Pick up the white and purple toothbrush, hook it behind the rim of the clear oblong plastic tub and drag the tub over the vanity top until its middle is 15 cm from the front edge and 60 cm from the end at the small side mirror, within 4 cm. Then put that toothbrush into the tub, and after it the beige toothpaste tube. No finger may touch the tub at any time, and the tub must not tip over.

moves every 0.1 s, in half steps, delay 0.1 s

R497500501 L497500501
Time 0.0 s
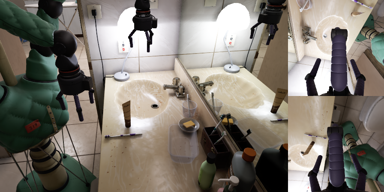C534 R441606392500600500439500421102e363506391 L498583483500600500439500421102e418501510

R496500498 L496502496500502500500
R491500496 L494506490500506500494
R484498492 L490518479500514500500
R473496487 L488530467500522500488
R462494481 L483542453500532500500
R453494474 L479554440500540500494
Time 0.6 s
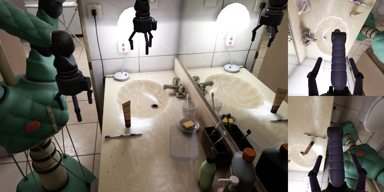C534 R440605391500600500439500421102e361506390 L497585480500600500434500425090e418502509

R442492469 L475560434500546500500
R432490461 L473564428500548500494
R425490458 L474566427498548499500
R421490456 L474566427498548499494
R421490456 L474566427498550499500
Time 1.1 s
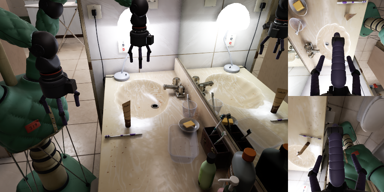C534 R429604384500600500439500421102e351502387 L493597467499600500415500447078e422503505

R421488456 L474566427500550500494
R425488458 L474566427500550500500
R430490460 L474566427498548499494
R440492468 L475566429498548499500
R449494472 L475566429498548499494
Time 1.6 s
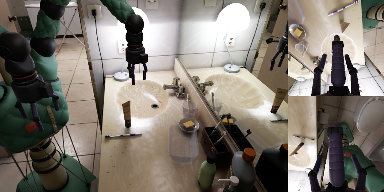C534 R414602376500600500439500421102e338499385 L489610452499600500402500479060e428507498

R461494480 L476566427500550500500
R471496486 L476566427498550499495
L475568429498548499500
R490500497 L477572435498544499497
L480576443498540499500
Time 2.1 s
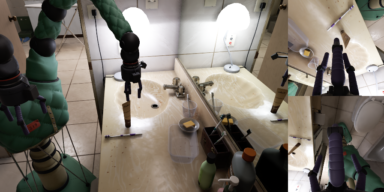C534 R407601371500600500439500421102e331498385 L485622439500600500400499509049e433513488

L483584453500534500500
L488594467500526500500
L491602478500518500500
L493608487498512499500
L496608496499508497500
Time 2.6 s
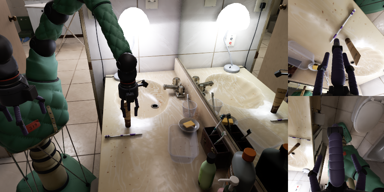C534 R406601371500600500439500421102e331498385 L482640429499600501406499534046e440522479

L498600499499506497500
L497588501
L498568499
L497548501
L497530501
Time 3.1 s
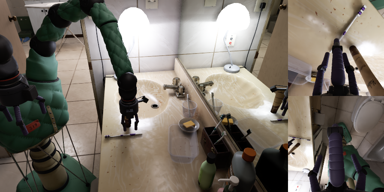C534 R406601371500600500439500421102e331498385 L481659428500600500408500538046e447533474

hold
hold
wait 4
R497500501
R496500503 L496498503
hold
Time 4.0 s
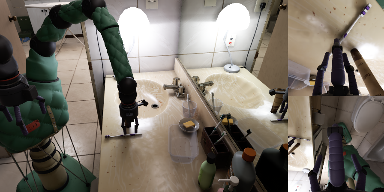C534 R406601371500600500439500421102e331498385 L481663428500600500408500538046e448535473

hold
hold
L500502500
L500504500
L499510502500502500497
L499518502
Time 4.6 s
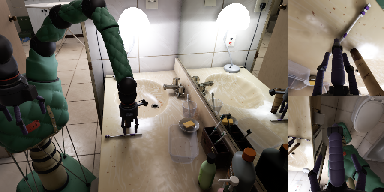C534 R406601371500600500439500421102e331498385 L481663428500600500408500538046e448535473

L498528504500502500496
L499534502
L498538504
L499534502
L501528503
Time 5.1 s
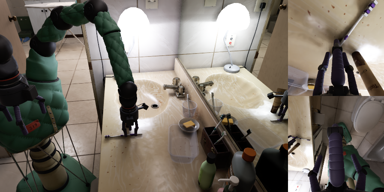C534 R406601371500600500439500421102e331498385 L481669429500600500408500539042e450539472

L501520503
L501512503
hold
hold
hold
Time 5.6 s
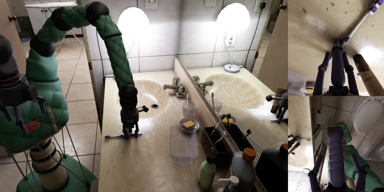C534 R406601371500600500439500421102e331498385 L482672429500600500408500539042e451542471

L497502501499500502466
hold
hold
L497502501500500500500
hold
hold
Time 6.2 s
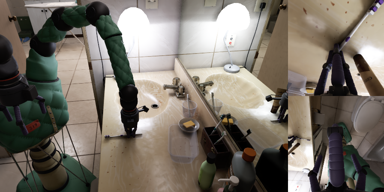C534 R406601371500600500439500421102e331498385 L482673429500600500408500539017e451542472

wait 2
L497482501
L500460500
L517428497501498494500
L538406495504494488500
L567400491508488479500
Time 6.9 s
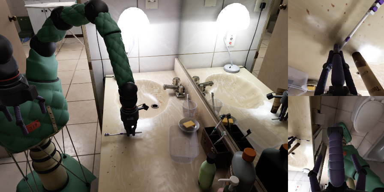C534 R406601371500600500439500421102e331498385 L482668429500600500408500539016e450539473

L593400489512484472500
L611402484513480466500
L616406482514478462500
L615412480514478462500
L615420480515478461500
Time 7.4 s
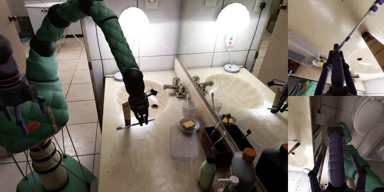C534 R406601371500600500439500421102e331498385 L500648426518598508406515530016e446531472

L615428477514478460500
L613438476514478458500
L610448473514478458500
L609458470514478458500
L607468469516478459500
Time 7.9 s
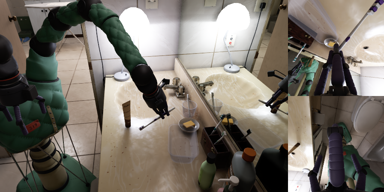C534 R406601371500600500439500421102e331498385 L522634422540589521409537518016e447536464

L604472467514478458500
L594478469515480461500
L582482470514482464500
L563488478510486471500
L542492483506490479500
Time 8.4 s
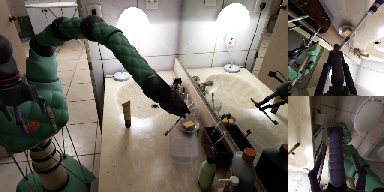C534 R406601371500600500439500421102e331498385 L541629416556575536418556511016e450553450

L522496491
hold
L503500499501500498500
hold
hold
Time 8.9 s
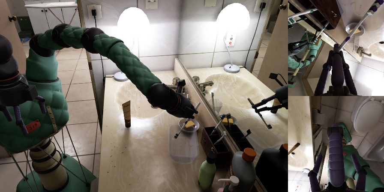C534 R406601371500600500439500421102e331498385 L548628413561567542424565508016e450561445

hold
L497506501
L499514502
L499532502
L501548503
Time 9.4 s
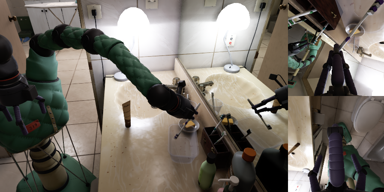C534 R406601371500600500439500421102e331498385 L548629413561567542424564509016e450562445

L501564503499502502500
L498574504501502503500
L493568501
L484556496
L472534493
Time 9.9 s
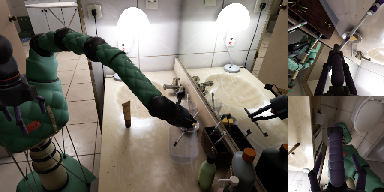C534 R406601371500600500439500421102e331498385 L548642413561568542423563509016e451569444

L458520490
L445506486
L432502484499500502500
L426500483
L421500483
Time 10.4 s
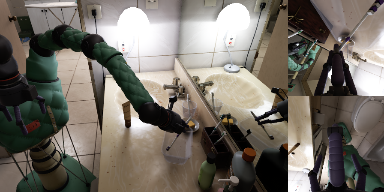C534 R406601371500600500439500421102e331498385 L539645411561568541423563509016e449566444

L422500481
L421500483
L420500480
L421498483
L420500482
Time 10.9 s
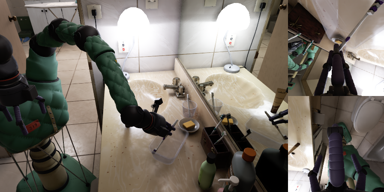C534 R406601371500600500439500421102e331498385 L524645407561568541423563509016e445558443

L421500483
L420500480
L420500482
L420498482
L421500483
